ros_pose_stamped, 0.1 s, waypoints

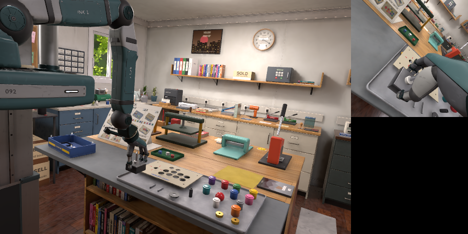R 63 479 81, 0 0 -100, 4 100 0, 53, tips 15 11 124, 23 79 125, 7 79 125. Base. Camera 669 -248 452, -51 85 -16, 85 52 9
pose: {position: {x: 0.0632, y: 0.4789, z: 0.0811}, orientation: {x: 0.018, y: 1.000, z: 0.001, w: 0.001}}
gripper: {position: 0.0534}
thumb: {thumb_x: 0.0151, thumb_y: 0.0105, thumb_z: 0.1243}
index: {index_x: 0.0235, index_y: 0.0787, index_z: 0.1253}
middle: {middle_x: 0.0070, middle_y: 0.0790, middle_z: 0.1255}
base: {forward: 0.0000, left: 0.0000, turn_left: 0.000}

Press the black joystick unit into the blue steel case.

pose: {position: {x: 0.0717, y: 0.4841, z: 0.1053}, orientation: {x: 0.013, y: 1.000, z: 0.000, w: -0.002}}
gripper: {position: 0.0388}
thumb: {thumb_x: 0.0181, thumb_y: 0.0520, thumb_z: 0.1127}
index: {index_x: 0.0216, index_y: 0.0581, index_z: 0.1206}
middle: {middle_x: 0.0061, middle_y: 0.0573, middle_z: 0.1192}
base: {forward: 0.0007, left: 0.0000, turn_left: 0.000}
